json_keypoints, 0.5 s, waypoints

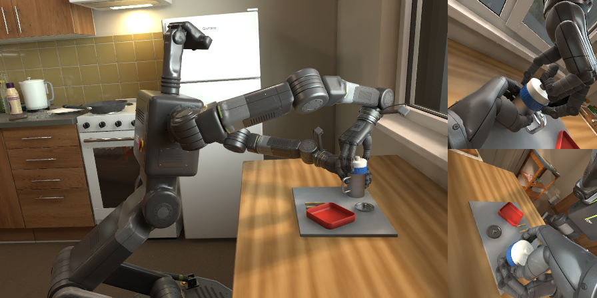R 552 -335 110, 0 0 -100, -99 -14 0, 52, tips 16 13 125, 24 80 125, 5 80 125, -10 41 61, -21 40 55. L 553 -336 61, -36 -88 -30, -93 37 0, 44, tips 15 -16 124, 21 -74 125, 5 -75 125, -12 -75 122, -28 -70 110. Base. Camera -184 -1141 474, 34 90 -27, 93 -37 -7
{"right": {"points": [551.2, -335.5, 229.8, 587.4, -330.0, 110.0, 516.1, -340.3, 109.7], "thumb": [15.6, 13.3, 124.7], "index": [24.0, 80.4, 125.4], "middle": [5.5, 80.3, 125.4], "ring": [-9.9, 40.5, 61.0], "little": [-20.7, 39.6, 55.2]}, "left": {"points": [595.5, -229.7, 97.6, 523.1, -323.9, 61.1, 582.7, -347.9, 61.4], "thumb": [15.3, -15.7, 124.2], "index": [21.2, -74.3, 125.4], "middle": [4.6, -75.4, 125.2], "ring": [-12.1, -75.4, 121.6], "little": [-27.6, -70.4, 109.6]}, "base": [0.0, 0.0, 0.000]}

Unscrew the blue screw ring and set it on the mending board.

{"right": {"points": [551.4, -336.4, 230.5, 561.3, -309.2, 110.5, 541.3, -363.0, 110.4], "thumb": [17.0, 45.8, 116.5], "index": [22.6, 66.3, 123.5], "middle": [5.7, 62.3, 121.0], "ring": [-9.9, 41.0, 57.5], "little": [-21.1, 40.6, 52.2]}, "left": {"points": [596.2, -228.5, 93.8, 530.5, -325.1, 57.0, 576.1, -343.5, 56.9], "thumb": [17.1, -62.7, 106.2], "index": [20.1, -45.6, 116.4], "middle": [4.1, -59.7, 120.9], "ring": [-12.5, -68.3, 120.4], "little": [-27.5, -70.2, 109.6]}, "base": [-0.1, -0.1, 0.000]}
